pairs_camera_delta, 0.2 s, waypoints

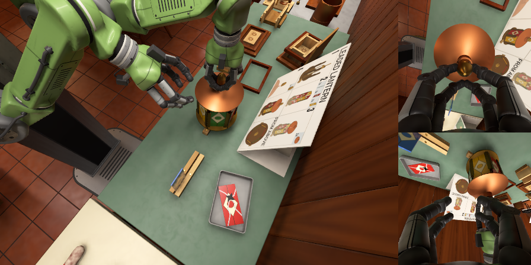R -40 -106 482, 65 30 70, -3 -91 42, 47, tips 18 -32 147, 18 32 146, -18 31 147, -18 -31 147. L 64 -151 570, 1 43 90, 97 20 -11, 20, tips 19 18 146, 18 -18 146, -18 -5 147, -18 5 147. Base. Camera 703, -1 -42 -91

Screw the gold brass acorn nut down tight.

R: position x=+0 y=+0 z=+0 grip=-1 thumb thumb_x=+0 thumb_y=+0 thumb_z=+0 index index_x=+0 index_y=+0 index_z=+0 middle middle_x=+0 middle_y=+0 middle_z=+0 ring ring_x=+0 ring_y=+0 ring_z=+0 | L: position x=-8 y=-4 z=+1 rotation rx=+0.7 ry=+12.8 rz=+27.2 grip=-15 thumb thumb_x=+0 thumb_y=-19 thumb_z=-8 index index_x=+0 index_y=+28 index_z=-13 middle middle_x=+0 middle_y=+30 middle_z=-18 ring ring_x=+0 ring_y=-30 ring_z=-18 | base forward=+0 left=+0 turn_left=+0.0
